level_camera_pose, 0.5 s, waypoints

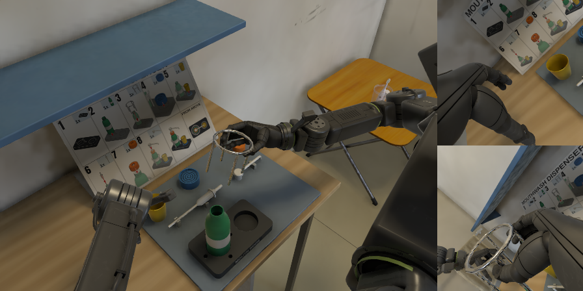R 23 538 544, -63 -9 -77, -76 -9 64, 45, tips 13 11 104, 18 71 105, 3 67 105, -10 74 102, -23 67 92. L -205 617 404, 0 100 0, 62 0 -78, 78, tips 13 6 105, 20 -85 106, 5 -84 105, -9 -33 55, -18 -33 50. Base. Camera 800, -2 70 71, 100 3 0
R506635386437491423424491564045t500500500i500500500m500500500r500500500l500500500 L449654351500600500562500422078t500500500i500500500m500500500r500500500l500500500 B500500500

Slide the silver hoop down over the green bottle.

R498629373470503405405489529030t500520497i500488499m500494499r500495500l500499500
